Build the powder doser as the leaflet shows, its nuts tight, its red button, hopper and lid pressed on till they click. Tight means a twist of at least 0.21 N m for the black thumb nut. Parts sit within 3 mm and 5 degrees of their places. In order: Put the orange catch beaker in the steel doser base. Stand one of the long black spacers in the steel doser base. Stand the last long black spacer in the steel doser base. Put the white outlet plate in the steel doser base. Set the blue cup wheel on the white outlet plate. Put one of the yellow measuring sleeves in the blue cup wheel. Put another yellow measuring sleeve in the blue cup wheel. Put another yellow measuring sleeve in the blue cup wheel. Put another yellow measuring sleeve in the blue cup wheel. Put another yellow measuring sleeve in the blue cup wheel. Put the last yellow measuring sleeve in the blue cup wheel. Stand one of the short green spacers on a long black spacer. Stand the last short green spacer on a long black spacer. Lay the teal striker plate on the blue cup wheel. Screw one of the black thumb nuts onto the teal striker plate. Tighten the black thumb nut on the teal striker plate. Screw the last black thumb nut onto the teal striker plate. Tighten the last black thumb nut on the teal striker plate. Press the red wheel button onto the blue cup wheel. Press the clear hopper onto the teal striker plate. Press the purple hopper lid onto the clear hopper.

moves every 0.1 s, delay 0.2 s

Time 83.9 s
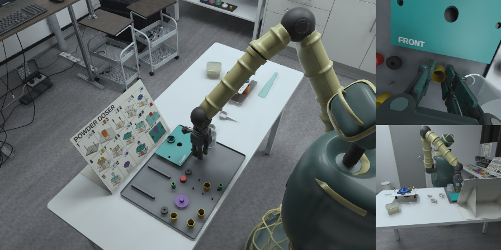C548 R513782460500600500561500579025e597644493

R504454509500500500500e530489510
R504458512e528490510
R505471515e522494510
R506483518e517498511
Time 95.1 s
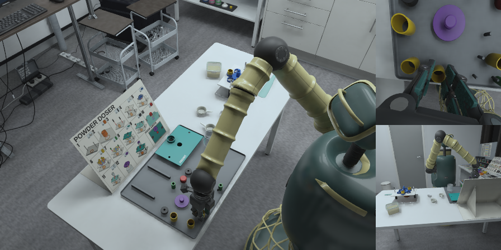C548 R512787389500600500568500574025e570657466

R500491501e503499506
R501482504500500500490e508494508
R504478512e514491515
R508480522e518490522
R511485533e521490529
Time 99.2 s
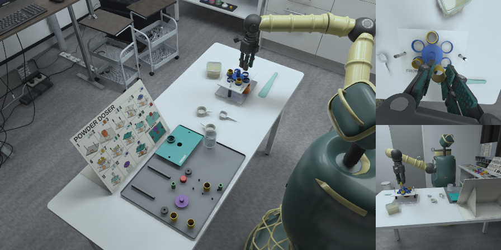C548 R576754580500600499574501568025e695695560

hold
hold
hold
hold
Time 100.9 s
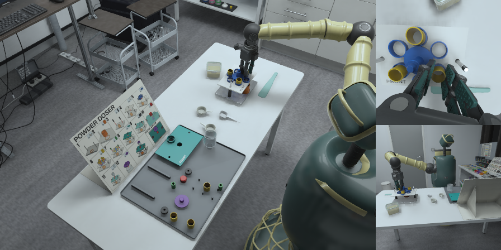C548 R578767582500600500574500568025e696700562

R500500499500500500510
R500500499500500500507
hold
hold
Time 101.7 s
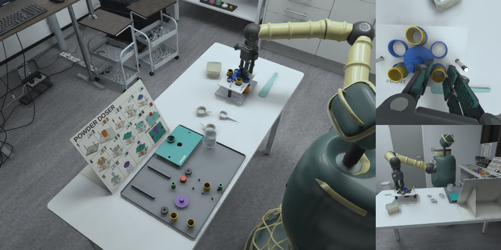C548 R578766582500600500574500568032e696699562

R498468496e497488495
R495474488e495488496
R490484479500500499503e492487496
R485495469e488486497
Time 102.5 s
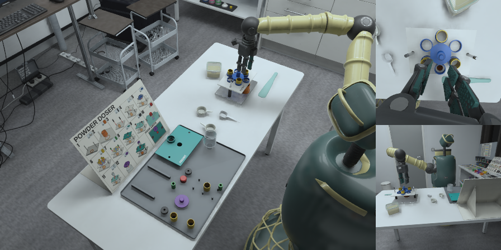C548 R570753567501600500574499568035e689688558

R478504451e475481494
R478504452e474481493
R477505452e471481492
R477504451e469480490
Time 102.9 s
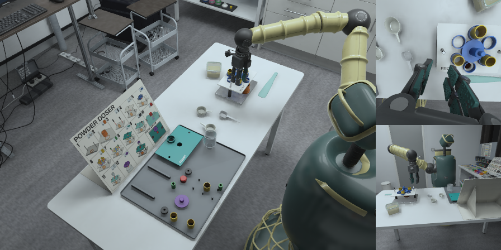C548 R560755545501600501574499568035e677678555

R478504452e468481489
R478504451e467482488
R477504452e465482487
R477504452e464483486
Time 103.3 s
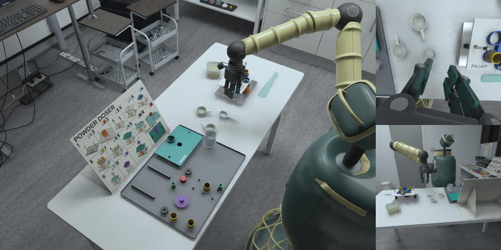C548 R550757524501600501574499568035e662669550

R477504452e463484484
R477504452e462485482
R477504452e462486480
R477504451e461487479
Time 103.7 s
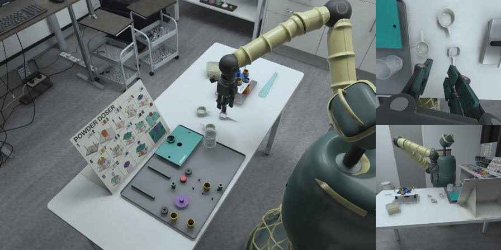C548 R540758503501600501574499568035e645661542

R477504452e461488478
R477504452e461490476
R478504452e462491475
R478505452e462493473
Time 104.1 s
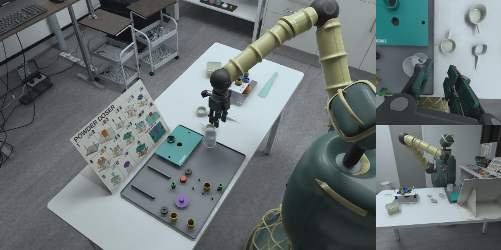C548 R530760482501600501574499568035e627656531

R477506452e462494472
R477506452e462496471
R477507452e463498470
R477508452e463500469
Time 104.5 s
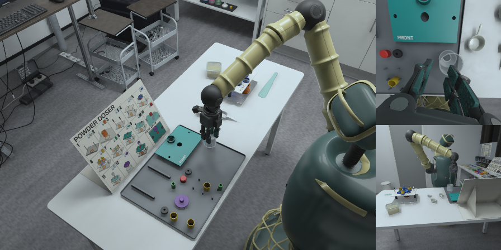C548 R520763461501600501574499568035e609653518

R477509453e464501468
R478510453e465503467
R478511452e465505467
R477511453e466506466
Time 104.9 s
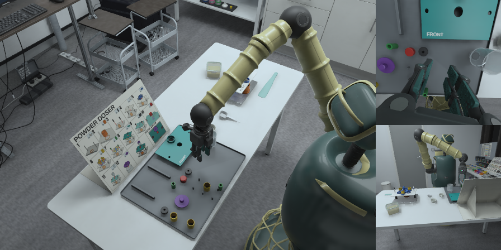C548 R511767440501600501574499568035e593653503

R477510453e468508465
R477511453e470510464
R477511453e471511464
R477510453e472512464
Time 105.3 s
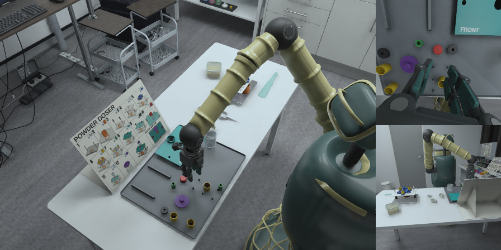C548 R501772419501600501574499568035e578657487

R478510453e473513463
R479511455e476514464
R480510458e479515466
R484508467e484512474
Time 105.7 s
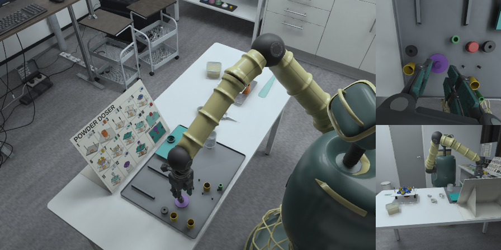C548 R491776398501600501574499568035e566663470

R489505478e490508483
R494501490
R498500497
hold
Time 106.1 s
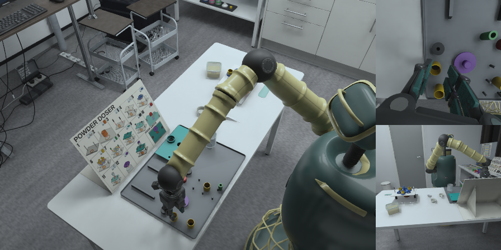C548 R485780386501600501574499568035e560667462

hold
R500508500
R500516500
R500517500
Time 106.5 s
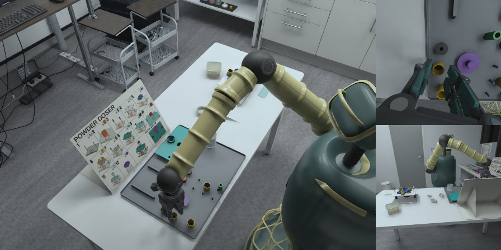C548 R485781385500600500574500568035e560667461

R500514500
R500508500
R500503500
hold
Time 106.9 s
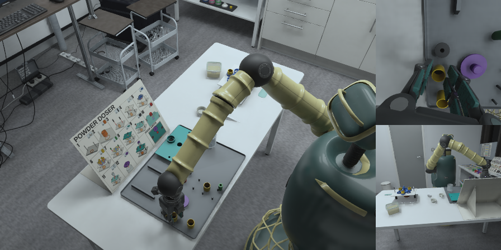C548 R485787385500600500574499568035e558669460

R501500500500500500484
hold
hold
hold
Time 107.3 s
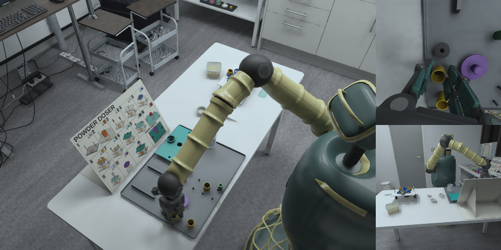C548 R485787385500600500574500568026e558669460

R500494500e501499504
R501485501e504495506
R503480508500501500490e509490509
R507481517e513488516
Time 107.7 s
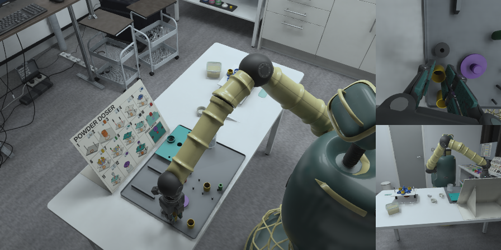C548 R485784386500600500574500568025e559668461

R511483528e517486525
R515484539500501500500e521484532
R518485546e525485537
R520487549500501499500e527486538
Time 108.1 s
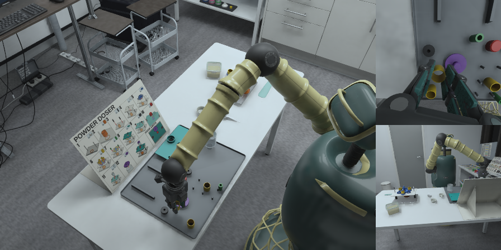C548 R490776397500600500575500567025e567662472

R520487549e528487538
R519487549501501500500e529489538
R519488550501502500500e530491537
R520487550e532492536
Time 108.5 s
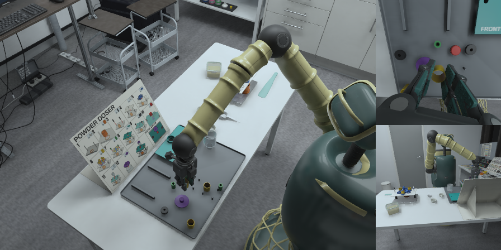C548 R499770419499600500576501565025e579656489

R520486550500501499500e533493535
R520487550501501499500e534495534
R519488549501501499500e535497533
R519489550501501499500e536498532
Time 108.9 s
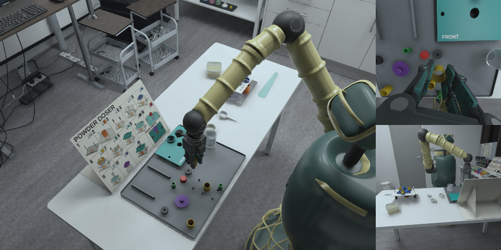C548 R508765441500600500577500564025e595653506

R519489550e537500532
R520490550500502500500e537502531
R520491551e538503529
R520492551501501499500e537505527
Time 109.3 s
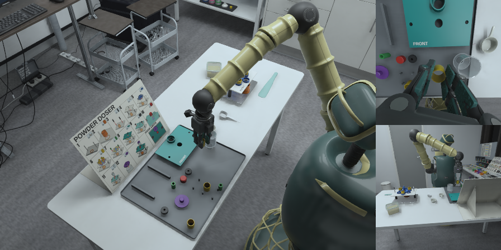C548 R516760464500600499578501562025e612653520

R519493551501501499500e537507526
R520494551e537508525
R520494551501501500500e537509524
R520495551501502500500e536510522
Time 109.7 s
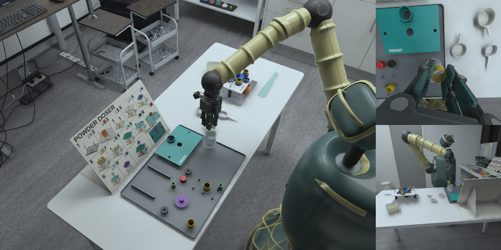C548 R526757486500600499579500561025e629656533

R519495551e535512521
R519495552501501499500e535513519
R520495552501501499500e534514517
R520494551501501500500e534514516
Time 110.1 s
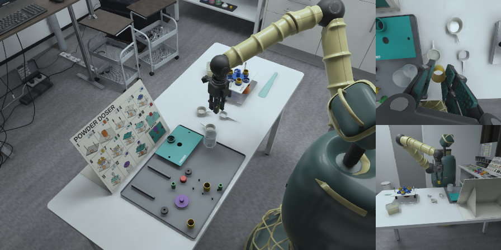C548 R535755509500600499580501559025e645662543

R519494551501502500500e532514515
R519495551e530515513
R520495552501501499500e529516512
R520494552501501499500e527516511
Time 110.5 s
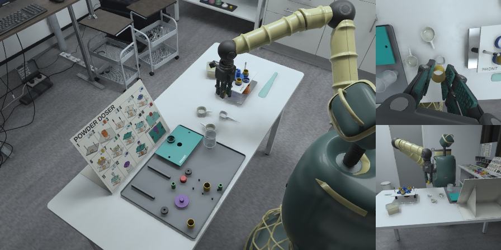C548 R544753531500600499582501558025e661669550

R520495552e525515509
R519496551501502500500e524515508
R520495551e522515508
R520495552e519515507
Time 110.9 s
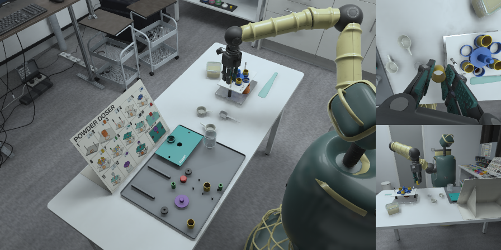C548 R553751554500600499583501556025e673677555

R519498549501501499500e516514506
R517499545501502499500e512512505
R515504540e510512505
R513512536e508513506
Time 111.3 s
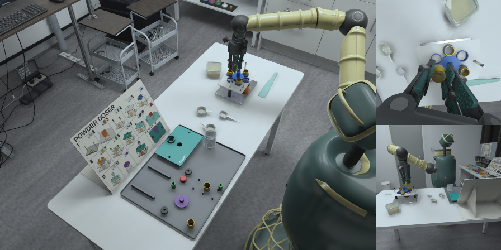C548 R562750575500600499584501555025e681684558

R510517529501501500500e505512506
R507518520e504510505
R504513511e502507503
R501504504
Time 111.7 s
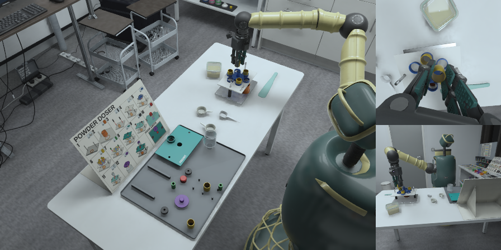C548 R567757588500600499584500554025e684689560

R500500501
hold
hold
R501506498
R501512496
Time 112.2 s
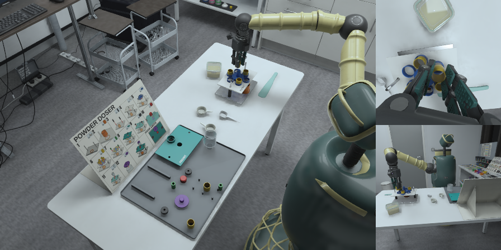C548 R567758590500600500584500554025e684690561

R501513497
R501512498
R500509499
R500507500
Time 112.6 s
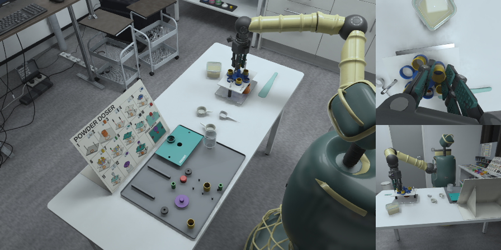C548 R567763589500600500584500554025e684692561

R500506499
R500506499e500504502
R500504499e499504502
Re499501501
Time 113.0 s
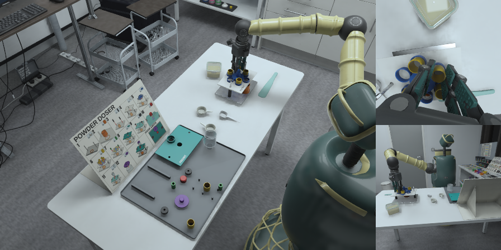C548 R568766589500600500584500554025e684693562

hold
hold
R500500500501500500510
R500500500501500500507
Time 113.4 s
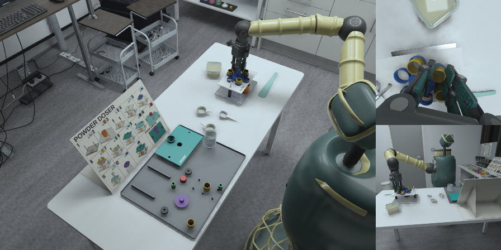C548 R568767588500600500584500554025e684693562

hold
R499499499
R500497499
R500490499
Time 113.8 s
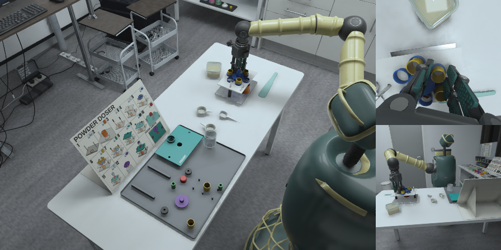C548 R568767589500600501584500554032e684693562

R500481499
R500471499e500493496
R499467497e500492496
R497473490500499499500
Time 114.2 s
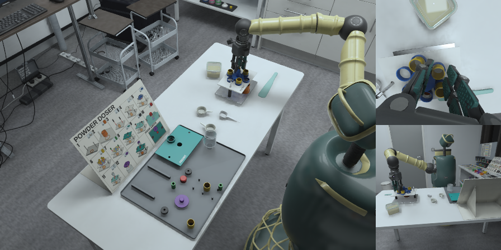C548 R568762588500600501584500554032e685690561

R494483480500499499503
R490493469500499500500
R488500461e493492496
R486504455499498500500e490492497
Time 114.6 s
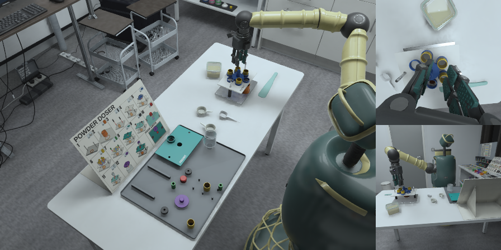C548 R566752582500600501584499555035e683685558

R484505451499498500500e487489496
R484503448500498500500e485486494
R485503447500498500500e483485493
R484504448499498500500e481485493
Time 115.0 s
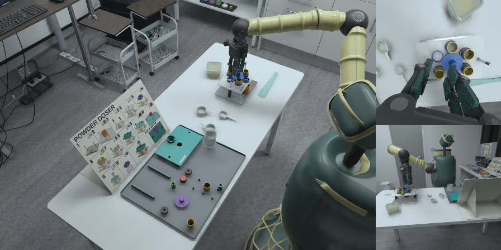C548 R559753562500600501582499557035e678680556

R483504448499498500500e478485492
R484505448e476484491
R484504448499498501500e475484490
R484504448e473484489
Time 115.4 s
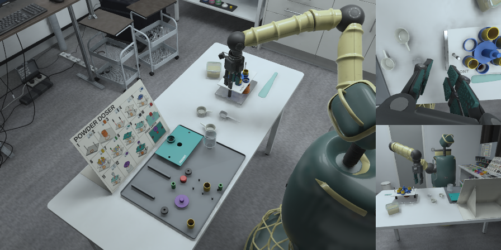C548 R552755539501600501581499559035e668673552

R484505449499498500500e471484488
R484505448499498500500e468484486
R483505448499498500500e468485485
R484504448499498501500e467485483
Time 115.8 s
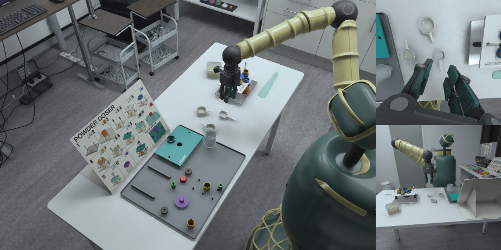C548 R545757516501600501579499561035e654665546

R483504448499498501500e466486482
R484505448499498500500e464487481
R484506448499498500500e463488479
R483505448e464488477
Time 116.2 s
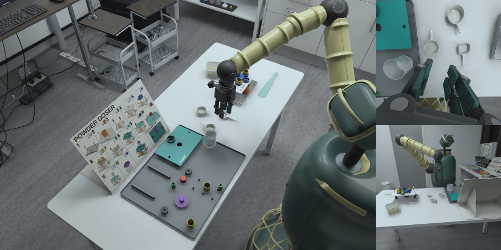C548 R538759494501600501577499564035e639658537

R484504448499498501500e463490475
R484505448e463491474
R483506449499498500500e463493472
R483507449499498500500e463495471
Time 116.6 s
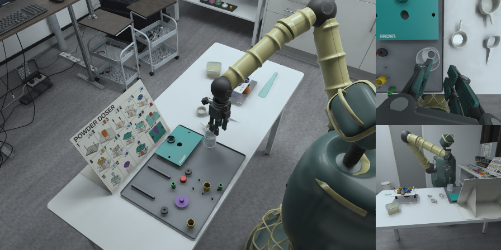C548 R531761471500600501575499566035e622652526

R483508448e463496470
R484508448499498501500e463497469
R484509449e464499468
R484510449499498500500e465501466
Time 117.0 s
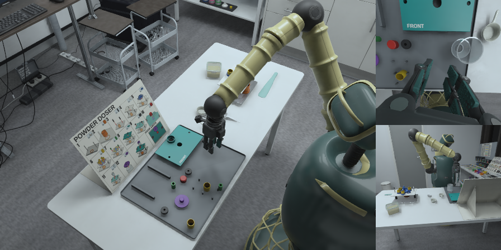C548 R524765448501600501574499567035e605650511

R483511449499498500500e465503465
R483511449499498501500e466504464
R484510449499498501500e468505463
R484510449e469507463
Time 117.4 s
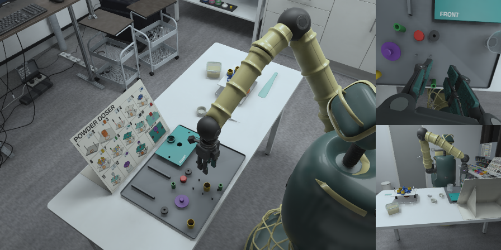C548 R517769426501600501572499570035e590651495

R483510449499498500500e470509462
R483511449e472510461
R484510449500498501500e474511461
R485510451500498501500e476512463
